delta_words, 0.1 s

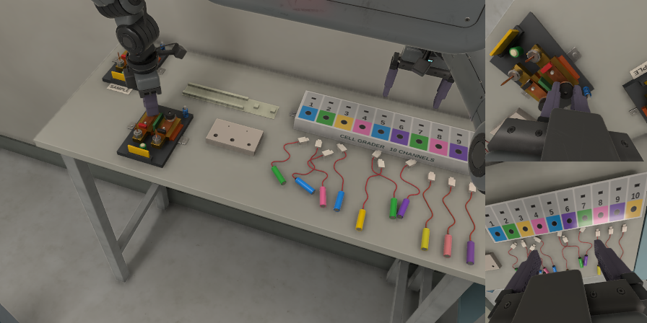R 374 634 718, 0 100 0, 94 0 -33, 94. L -206 759 801, 0 100 0, -34 0 94, 23. Base. Camera 819, 2 77 64, 100 -2 0

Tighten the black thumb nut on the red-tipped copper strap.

R right 0 L right 0 cw 2 close 4 B500500500
